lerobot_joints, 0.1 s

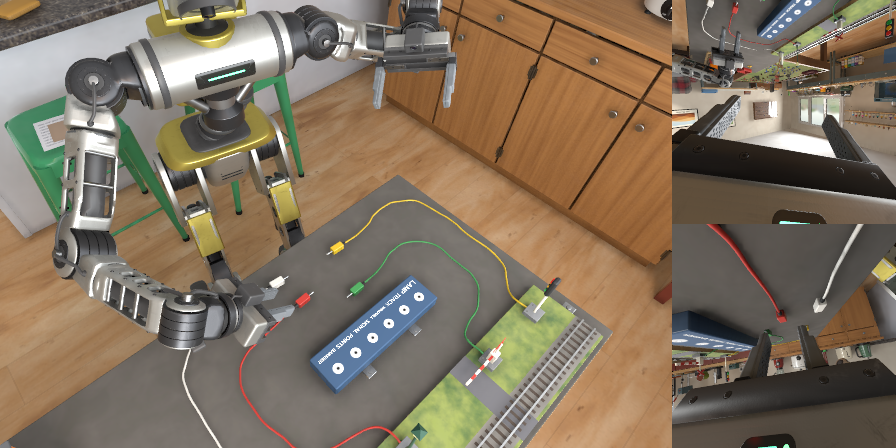R joints 48 27 -35 80 -86 92 -68, 481 -85 59, -17 75 -64, -97 -22 0, 37. L joints 5 68 37 138 -81 67 -8, 370 242 312, 71 -59 -39, 69 68 24, 110. Torso joints 352. Base. Camera 868 -216 780, -53 34 -78, 50 86 3
{"right_j1.pos": 47.6, "right_j2.pos": 27.5, "right_j3.pos": -35.0, "right_j4.pos": 79.6, "right_j5.pos": -86.2, "right_j6.pos": 91.9, "right_j7.pos": -67.8, "right_grip.pos": 33, "left_j1.pos": 4.9, "left_j2.pos": 68.2, "left_j3.pos": 37.5, "left_j4.pos": 138.1, "left_j5.pos": -81.2, "left_j6.pos": 67.4, "left_j7.pos": -7.9, "left_grip.pos": 100, "t1.pos": 352.0, "forward.pos": 0.0, "left.pos": 0.0, "turn_left.pos": 0.0}

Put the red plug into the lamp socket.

{"right_j1.pos": 48.0, "right_j2.pos": 26.2, "right_j3.pos": -36.2, "right_j4.pos": 78.3, "right_j5.pos": -87.2, "right_j6.pos": 91.6, "right_j7.pos": -68.3, "right_grip.pos": 33, "left_j1.pos": 4.9, "left_j2.pos": 68.2, "left_j3.pos": 37.5, "left_j4.pos": 138.0, "left_j5.pos": -81.2, "left_j6.pos": 67.4, "left_j7.pos": -8.0, "left_grip.pos": 100, "t1.pos": 352.0, "forward.pos": -0.3, "left.pos": 0.0, "turn_left.pos": 0.0}
